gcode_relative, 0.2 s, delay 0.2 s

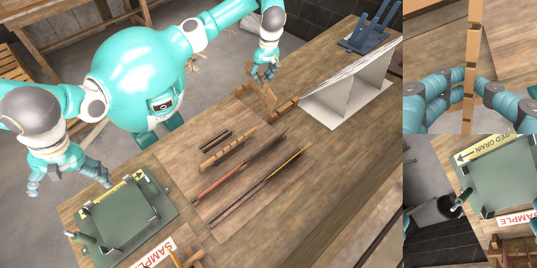R 349 -399 289, -11 -25 -96, 46 84 -28, 126, tips 0 -75 146, 12 74 147, -12 74 147. L 384 298 144, 0 -1 -100, -50 -87 1, 3, tips 0 11 145, 12 -9 147, -12 -9 146. Base. Camera 714 -305 742, -44 36 -82, 71 70 -7

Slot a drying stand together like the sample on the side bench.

T2 G91 G1 X9.2 Y27.5 Z-2.1 A0.2 B-0.2 C6.7 S0.0
